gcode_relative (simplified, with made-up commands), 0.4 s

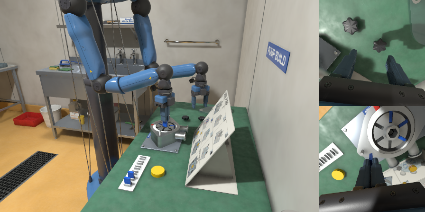R 446 -48 154, 0 -1 -100, 3 100 -1, 7. L 456 284 115, 0 0 -100, 58 81 0, 66. Base. Camera 995 -783 596, -57 72 -38, 79 62 -2

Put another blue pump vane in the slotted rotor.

T1 G91 G1 X-6.2 Y48.6 Z-27.6 A0.0 B-0.1 C-4.8 S0.0
